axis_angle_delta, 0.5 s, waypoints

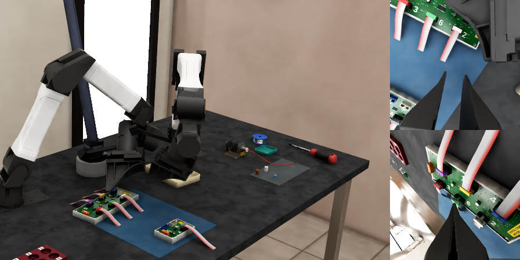R 214 -93 54, 59 -49 -64, -37 54 -75, 0. L 296 -14 93, -26 -16 -95, -52 86 -1, 25. Camera 1462 -980 779, -68 65 -34, 67 74 7

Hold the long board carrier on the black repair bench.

left position: -2.5 -10.0 -2.1; rotation: -0.12 0.40 0.91 13.3; gripper: 2.6
